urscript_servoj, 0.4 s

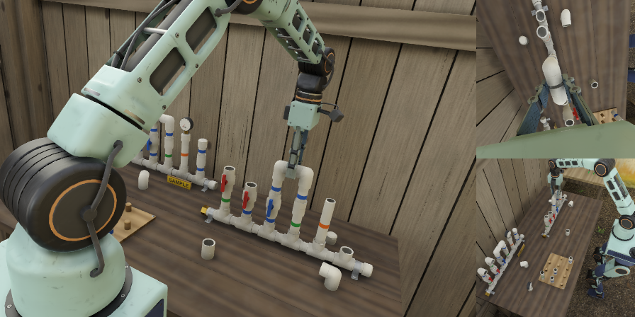R joints 14 37 0 76 0 67 76, 587 -144 249, -1 0 -100, -100 0 1, 33. Torso joints 394. Base. Camera -177 -302 564, 85 36 -37, 43 -89 12
servoj([0.2514, 0.6447, 0.0013, 1.3324, -0.0066, 1.1761, 1.3193])
rq_move(195)
set_torso([0.394])
set_base([0.000, 0.000, 0.0000])

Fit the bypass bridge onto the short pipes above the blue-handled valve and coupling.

servoj([0.2498, 0.6629, -0.0006, 1.3501, -0.0051, 1.1400, 1.3188])
rq_move(216)
